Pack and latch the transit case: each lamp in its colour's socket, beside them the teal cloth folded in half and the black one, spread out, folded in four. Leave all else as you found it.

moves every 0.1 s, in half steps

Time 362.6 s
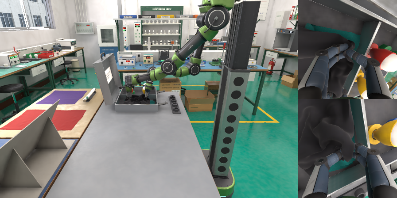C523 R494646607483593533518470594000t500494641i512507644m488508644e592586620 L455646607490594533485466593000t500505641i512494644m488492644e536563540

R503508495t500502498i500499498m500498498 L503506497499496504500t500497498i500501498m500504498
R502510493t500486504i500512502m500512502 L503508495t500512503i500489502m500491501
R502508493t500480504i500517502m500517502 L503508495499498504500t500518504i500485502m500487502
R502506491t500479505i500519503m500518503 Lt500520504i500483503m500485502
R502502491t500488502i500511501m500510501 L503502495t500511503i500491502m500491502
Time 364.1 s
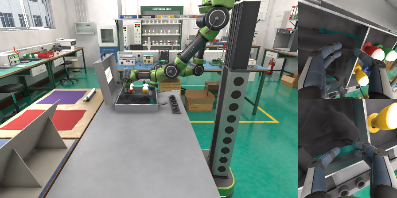C523 R503638601483593532518470594035t500474646i512525647m488525646e599588620 L453631601490594533485466593029t500523646i512478647m488477647e540568535

R519416464 L512436474
R518418466 L508464485
R512440476
hold
hold
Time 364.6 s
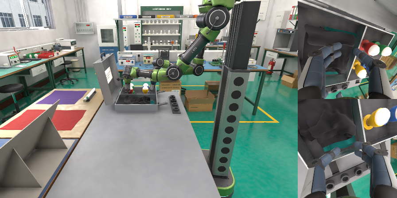C523 R505626595483593533518470594035t500474646i512525647m488525646e598587619 L454625598490594533485466593029t500523646i512478647m488477647e544571533

hold
hold
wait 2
R499500490499478498500t500501500i500499500m500499500 L515482450t500502500i500498500m500498500
R497502480499458496500m500500501 L531464402t500504500i500496500m500496500
R497502472499440496500t500505499i500496499m500497500 L547450359t500505500i500495500
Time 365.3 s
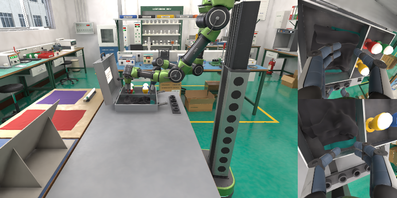C523 R504626594480593530505470595033t500474646i512524647m488525647e597587619 L457622590490594532485466593033t500526646i512476647m488475647e547574530

R495502468499434496500t500503500i500497500m500497500 L553444345t500503500m500497500
R494502469499432496500t500505499i500496499m500496499 L558448341t500504500i500496500m500496500
R492502469498432494500t500501500i500498500m500497500 L563452342i500497500m500496500
R490504472498432494500t500504499i500497499m500497499 L572464346494502502500t500503500i500497500
R490504472498432494500t500500501i500501500m500501500 L581474349488504508500
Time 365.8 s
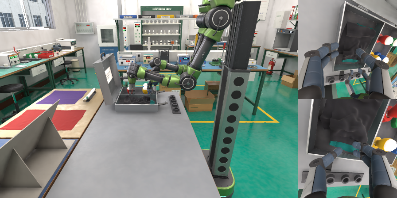C523 R502627587472594518460471587024t500479645i512520646m488521646e593587618 L469613558489594532485467593043t500530646i512471647m488470647e561582517

R488506472498432494500t500503499i500498499m500498499 L593488355482504511500
R483508467498432494500t500500501i500499500m500499500 L602498358481506513500
R473512462499434496500t500503499m500498500 L607506361479506516500
R463518456498434499500t500500501i500499501 L610510362478506516500
R456522452499436502500t500504499i500499500m500498500 L610512364478506516500
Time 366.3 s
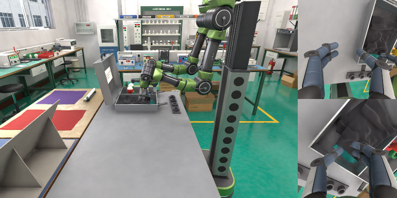C523 R497629579469595503424473559021t500481645i512519646m488519646e584584615 L489613529479596520491478597044t500531646i512470647m488470647e582587512

R450524453497438505500t500500501i500499500 L606510372479506514500
R453530457499438504500t500499500i500499500 L579506408484504511500
R457538462499442502500t500498500
R469554471501456496500t500499500m500500501 L518502483
R481564482503472489500
